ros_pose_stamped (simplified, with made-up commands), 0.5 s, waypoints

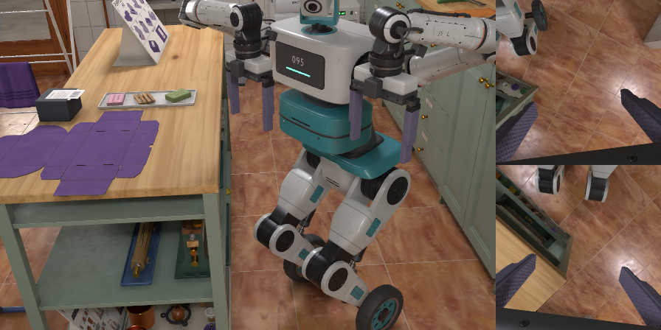R 367 64 170, 0 0 -100, 0 100 0, 128. L 296 426 206, 0 0 -100, 0 100 0, 128. Base. Camera 1128 1096 762, -51 -70 -50, -80 60 -4
right_pose: {position: {x: 0.3672, y: 0.0644, z: 0.1696}, orientation: {x: 0.000, y: -1.000, z: -0.001, w: 0.000}}
right_gripper: {position: 0.1280}
left_pose: {position: {x: 0.2956, y: 0.4259, z: 0.2058}, orientation: {x: 0.000, y: -1.000, z: -0.001, w: 0.001}}
left_gripper: {position: 0.1280}
base: {forward: 0.0000, left: 0.0000, turn_left: 0.000}

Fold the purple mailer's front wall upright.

right_pose: {position: {x: 0.3669, y: 0.0645, z: 0.1697}, orientation: {x: 0.000, y: -1.000, z: 0.000, w: 0.000}}
left_pose: {position: {x: 0.2954, y: 0.4260, z: 0.2059}, orientation: {x: 0.001, y: -1.000, z: -0.001, w: -0.001}}
base: {forward: 0.0354, left: -0.0055, turn_left: -0.281}
